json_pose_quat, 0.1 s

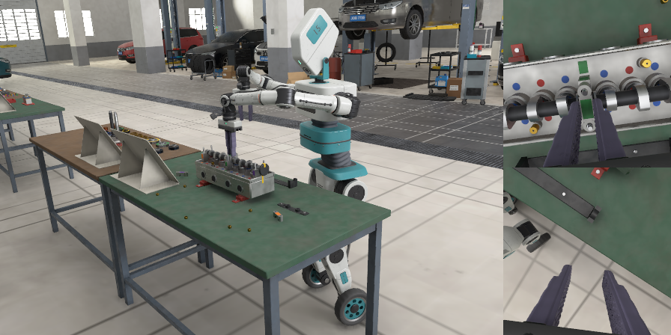R 346 -334 271, 0 -1 -100, 71 -71 0, 44. L 538 -12 179, 0 0 -100, 34 -94 0, 17. Base. Camera 1127 1973 763, -31 -90 -30, -94 34 -5
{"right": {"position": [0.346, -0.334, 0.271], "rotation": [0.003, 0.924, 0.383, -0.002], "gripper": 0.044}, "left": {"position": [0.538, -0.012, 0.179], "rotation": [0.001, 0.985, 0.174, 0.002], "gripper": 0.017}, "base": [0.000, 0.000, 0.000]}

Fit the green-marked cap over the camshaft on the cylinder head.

{"left": {"position": [0.538, -0.012, 0.175], "gripper": 0.000}}
